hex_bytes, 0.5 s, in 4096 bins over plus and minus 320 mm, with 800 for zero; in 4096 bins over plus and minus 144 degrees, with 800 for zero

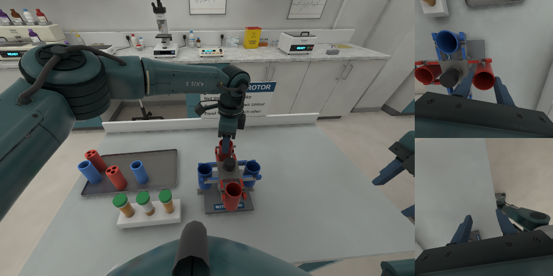R 369 287 153, 0 100 0, 8 0 -100, 53. L 61 358 369, 0 100 0, 19 0 98, 45. Base. Camera 521, 0 67 74, 100 0 0

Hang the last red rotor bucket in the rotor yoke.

80080080080080080083E8008028AD800800803A53800800800
